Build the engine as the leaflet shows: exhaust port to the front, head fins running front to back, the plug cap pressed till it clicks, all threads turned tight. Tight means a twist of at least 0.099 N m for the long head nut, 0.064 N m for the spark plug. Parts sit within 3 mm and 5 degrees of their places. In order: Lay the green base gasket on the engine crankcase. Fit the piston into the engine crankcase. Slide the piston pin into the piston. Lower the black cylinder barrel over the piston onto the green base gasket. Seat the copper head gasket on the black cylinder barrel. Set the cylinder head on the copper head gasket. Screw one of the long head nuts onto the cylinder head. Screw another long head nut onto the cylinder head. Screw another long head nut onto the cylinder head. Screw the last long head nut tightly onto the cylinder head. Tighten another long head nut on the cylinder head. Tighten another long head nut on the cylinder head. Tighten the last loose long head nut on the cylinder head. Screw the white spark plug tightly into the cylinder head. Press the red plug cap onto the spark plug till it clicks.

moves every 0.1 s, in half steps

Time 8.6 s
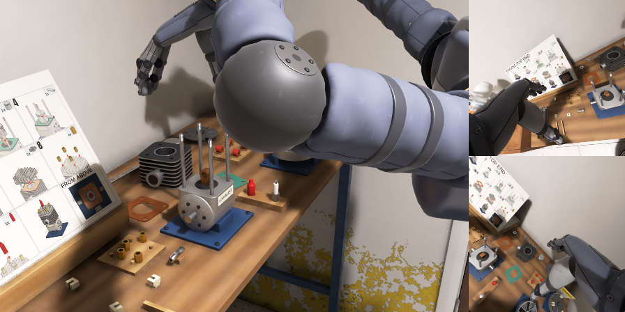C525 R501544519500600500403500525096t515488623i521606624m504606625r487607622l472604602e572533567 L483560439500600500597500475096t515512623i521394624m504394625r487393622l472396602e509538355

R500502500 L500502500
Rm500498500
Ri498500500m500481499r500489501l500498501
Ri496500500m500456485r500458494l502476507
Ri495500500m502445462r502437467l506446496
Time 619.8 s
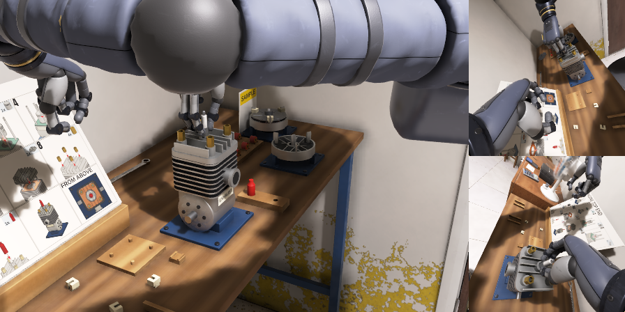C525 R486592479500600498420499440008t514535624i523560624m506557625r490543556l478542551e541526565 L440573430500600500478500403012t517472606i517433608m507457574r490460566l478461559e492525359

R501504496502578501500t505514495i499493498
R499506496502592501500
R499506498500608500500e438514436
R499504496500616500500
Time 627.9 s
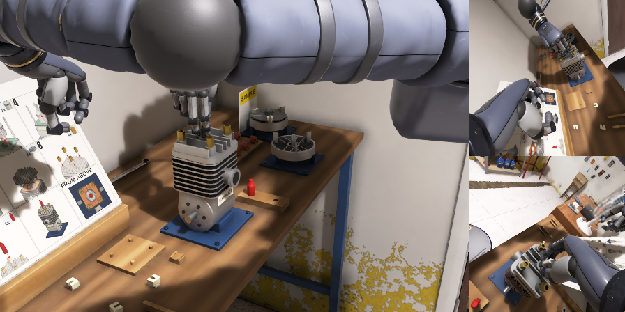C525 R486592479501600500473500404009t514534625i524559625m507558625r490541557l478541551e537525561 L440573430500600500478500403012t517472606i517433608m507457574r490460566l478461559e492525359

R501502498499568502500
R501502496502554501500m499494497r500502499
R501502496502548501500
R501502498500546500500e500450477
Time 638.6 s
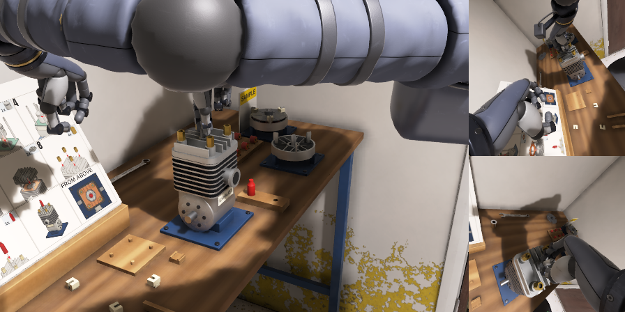C525 R486592479500600500485500599010t513534625i523561626m506558625r490543556l478542551e516518523 L440573430500600500478500403012t517472606i517433608m507457574r490460566l478461559e492525359

Rt503508498i499496499m500497499
Rt500501500i500499500m500499500
Rt500499500i500501500m500501500
Rt500498500i500503500m500503500
Rt501497500i500504500m500504500
Rt501494500i500505500m500506500r500499502l500499501
Rt502494500i500503500m500506500r500497503l500499502
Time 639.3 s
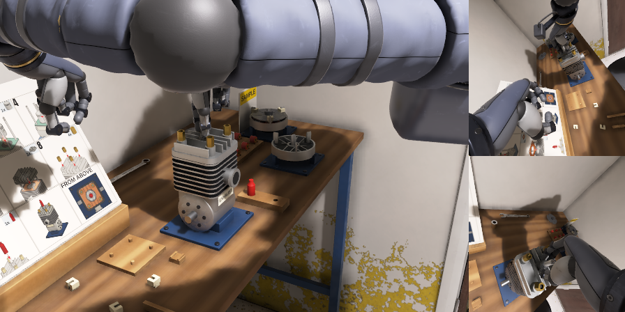C525 R486592479500600500485500599020t514530625i523565625m506564625r490543557l478542551e516518523 L439573430500600500478500403012t517472606i517433608m507457574r490460566l478461559e492525359

Rt501496500m500504500r500498507l501498505
Rt501499500m500501500l501499503
Rr500500503l501499505
R500502500500480500500r500500502l500499504
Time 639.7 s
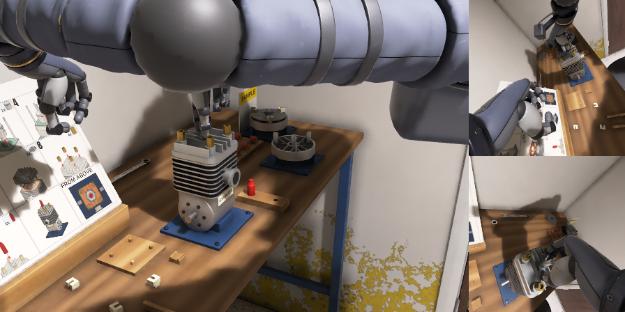C525 R486592478500600500483500599023t515527625i523566625m506566625r490541563l479540557e516518523 L440573430500600500478500403012t517472606i517433608m507457574r490460566l478461559e492525359

R500502500500434500500r500500502l501499503e515472531
R501502502500400500500r500500502l500500502
R503502503500388500500r500500502l500500501e533466569
R501502502498386499500
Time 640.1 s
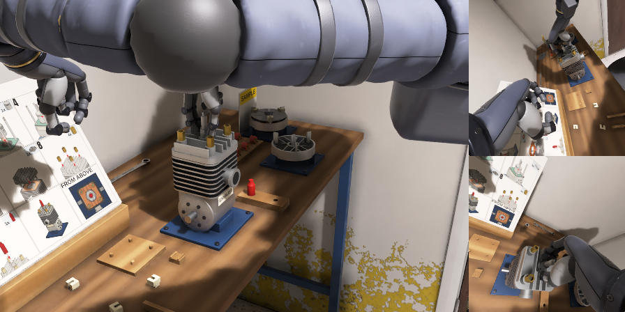C525 R486592479500600500422500562023t515527625i523566625m506566625r490541565l478539559e520513532 L440573430500600500478500403012t517472606i517433608m507457574r490460566l478461559e492525359

R501502502500384500500e551478588
R499502502500384500500e559480590
R500502500498386499500
R500502500498392499500e558486569
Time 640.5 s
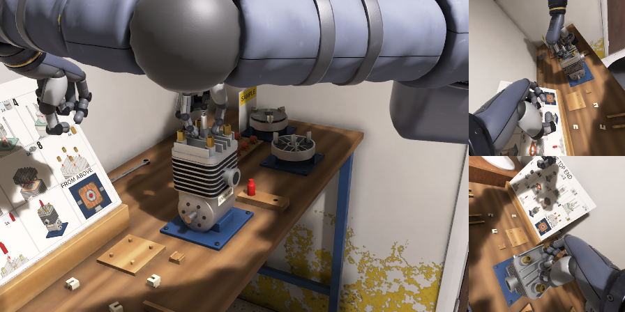C525 R486593479501600501402501482023t515527625i523566625m506566625r490541566l478539560e531510551 L440573430500600500478500403012t517472606i517433608m507457574r490460566l478461559e492525359

R499502502498406499500
R499502502498416499500e528456510
R498502499498430499500e514436479
R494500498498446501500e506454479
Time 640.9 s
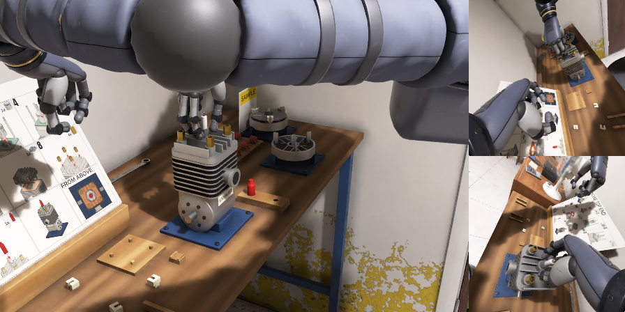C525 R486593479501600501428501431023t515527625i523566625m506565625r490541566l478539560e537502553 L440573430500600500478500403012t517472606i517433608m507457574r490460566l478461559e492525359

R494500498499458502500e504504507
R498500501499460502500e507552537
R501504504500460500500
R501504502500458500500
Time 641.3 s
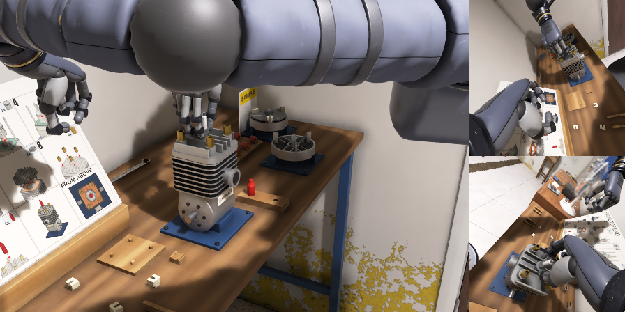C525 R485592479500600501451501413023t515527625i523566625m506565625r490541566l478539560e538509558 L440573430500600500478500403012t517472606i517433608m507457574r490460566l478461559e492525359

R502502499500446500500
R501502498500434500500
R500502500500426500500
R498502499500414500500e465550470
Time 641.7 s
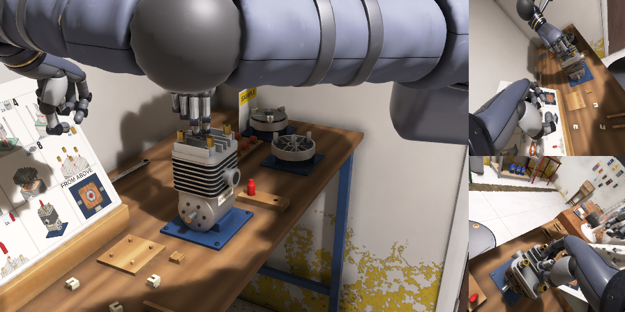C525 R486592479500600501499501400023t515527625i523566625m506565625r490541566l478539560e536525560 L440573430500600500478500403012t517472606i517433608m507457574r490460566l478461559e492525359

R498504499500398500500
R501504498500386500500e441524426
R501504498500384500500
R501502498500384500500e444500406
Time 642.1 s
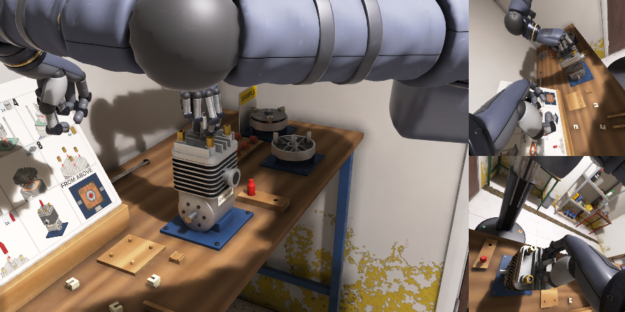C525 R485592479500600499573499431023t515527625i523566625m506565625r490541566l478539560e524532546 L439573430500600500478500403012t517472606i517433608m507457574r490460566l478461559e492525359

R501504498502384501500
R500502500504384501500e462488409
R500502500503384503500
R499500502504418501500
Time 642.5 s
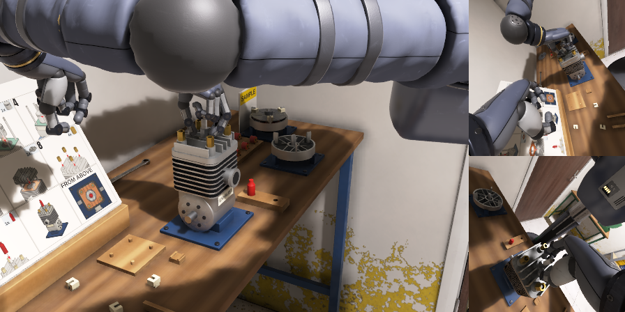C525 R486592478500600499600500508023t515527625i523566625m506565625r490541566l478539560e516532527 L439573430500600500478500403012t517472606i517433608m507457574r490460566l478461559e492525359

R499502502504464501500
hold
hold
hold
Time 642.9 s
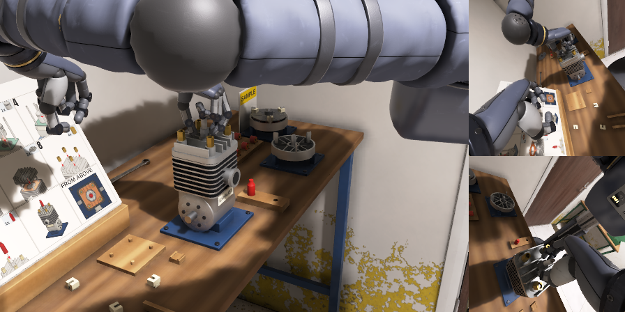C525 R485592479500600500599500516023t515527625i523566625m506565625r490541566l478539560e515532525 L440573430500600500478500403012t517472606i517433608m507457574r490460566l478461559e492525359

hold
R500502500500500500500t500506500i500495500m500496500
R500502500
Rt500506500i500495500m500496500
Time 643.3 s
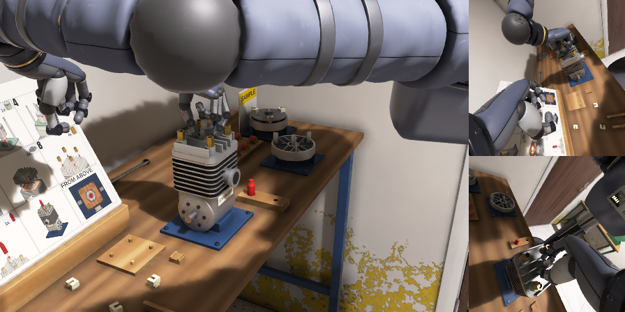C525 R485592479500600500599500516015t515532625i524563626m506562625r490541566l478539560e515532525 L440573430500600500478500403012t517472606i517433608m507457574r490460566l478461559e492525359

Rt500506499i500499499m500496500
Rt500506499m500496500
Rt500502500i500498500m501500500
Rt501506498i499495499m500498499r500500499l501500499
Rt501510496i499492498m500496497r500500497l501500497
R500502500500514500500i499493498
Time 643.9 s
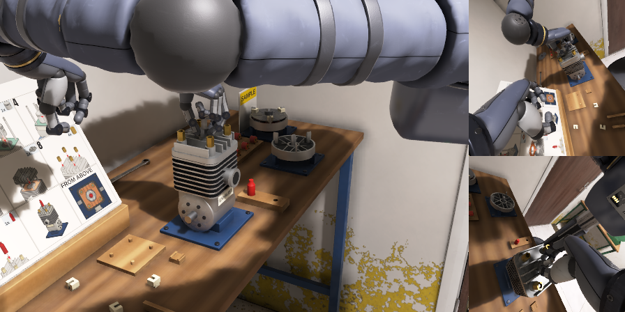C525 R485592479500600500599500515011t515535624i524561625m506560625r490541565l479539558e515532525 L440573430500600500478500403012t517472606i517433608m507457574r490460566l478461559e492525359

R500502500500556500500t501510497m500495498r500500497l501500497e510496534 Le499496502
R499502502499596502500r500500497l501500498
R501500502500612500500m500497499l500500498e532500583 Le500498500
R502502501498616499500t501510497i498493498r500500497l500500498
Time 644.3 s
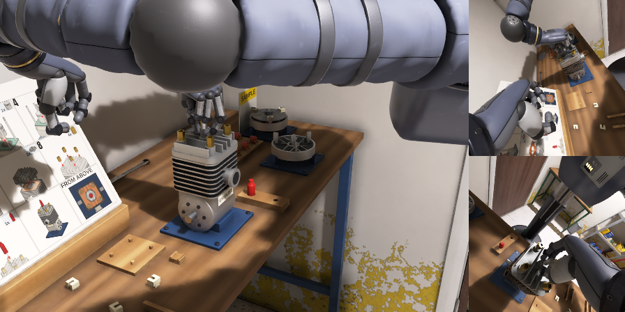C525 R485592479500600501590501457009t515536624i524561625m506559624r490540561l479539555e519533536 L439573430500600500478500403012t517472606i517433608m507457574r490460566l478461559e492525359

R502502501500616500500t502512496i499493498m500496499l500500498e551490594 Le500500500
R502502501500614500500t502513496i499492498r500501497l500501498
R501502498500614500500t503514495m499495498l500501498e559470580
R502502499498610501500
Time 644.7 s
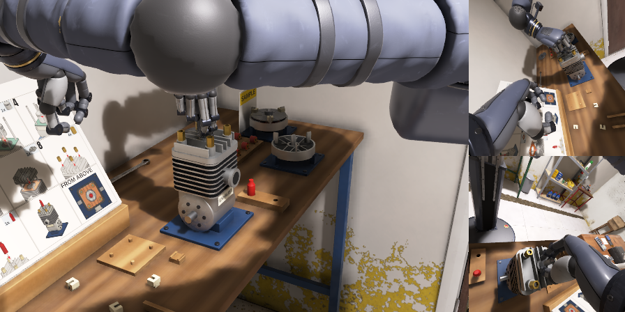C525 R485593479501600502527501404008t514536624i525560626m506558624r490541558l479540553e530530555 L440573430500600500478500403012t517472606i517433608m507457574r490460566l478461559e492526359

R502502499498596501500r499501498l500501499e546450545
R501502496498584501500i498493497l500501499
R499500496500574500500r500501499e520416501
R499500496500558500500e509408482
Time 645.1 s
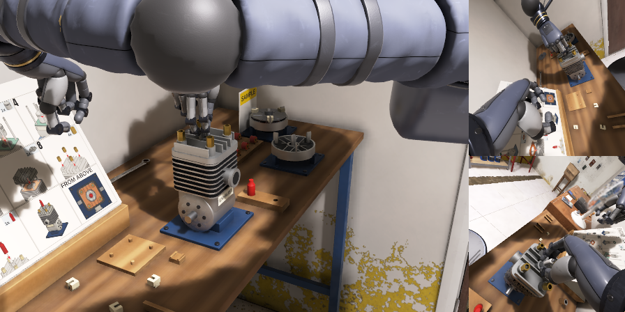C525 R486593479501600500463500407008t514536624i524560625m505558624r490542556l478541551e538517561 L440573430500600500478500403012t517472606i517433608m507457574r490460566l478461559e492526359

R499502496500544500500
R499502496502540501500
R499500498502540501500e497428458
R499502496502538501500t505515495m501497499r499501499e499470481
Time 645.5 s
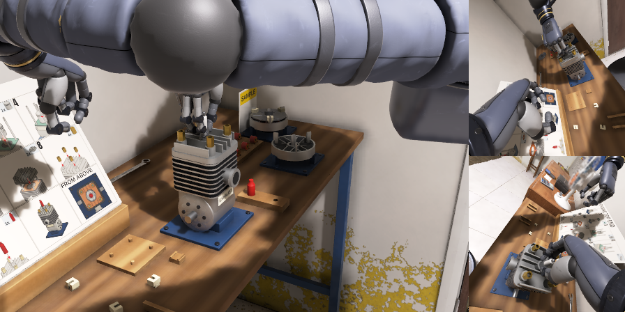C525 R486593479501600500436501423008t513536624i524559625m505558624r490542556l478541551e538501553 L440573430500600500478500403012t517472606i517433608m507457574r490460566l478461559e492525359

R501502496502544501500e502524515
R501502496502560501500e499570535
R499502496499574502500e488574522
R499502496501586502500
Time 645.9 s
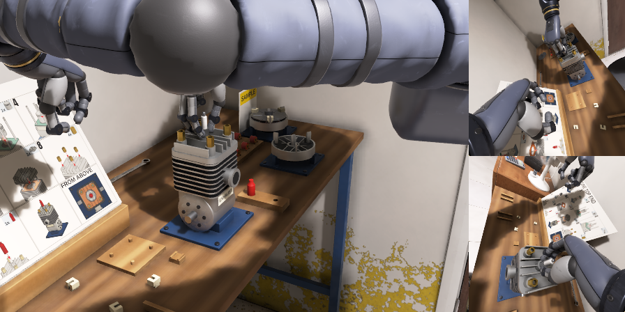C525 R486593479501600499410501457008t513536624i524560625m506559624r490543556l478541551e537512558 L439573430500600500478500403012t517472606i517433608m507457574r490460566l478461559e492526359

R497502495502602501500
R495502495502612501500e440506424
R495502495502616501500
R495502495502616501500t506514496i498492498e441508403
